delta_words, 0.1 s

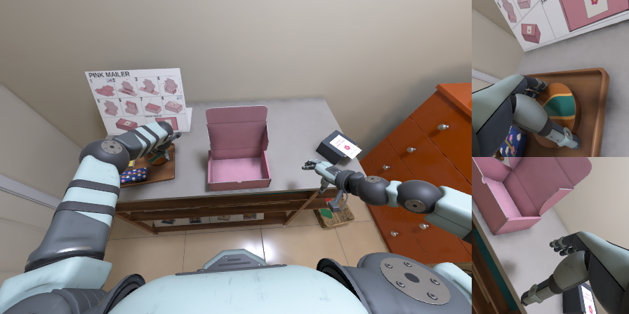R 267 547 276, -8 98 16, -39 -18 90, 81, tips 13 -11 103, 18 87 105, 3 89 106, -11 90 102. L -362 682 470, -1 100 1, 90 2 -43, 81, tips 12 11 103, 18 -90 104, 3 -91 104, -11 -89 102. Base. Head -4 56. Camera 1496, 0 83 56, 100 0 0

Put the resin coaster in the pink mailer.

R right 0 tipaway 0t500500501i500501500m500500500r500500500 L right 1 down 2 near 2 tipaway 0 close 6t499474504i499515504m500507501r501505501 B500500500
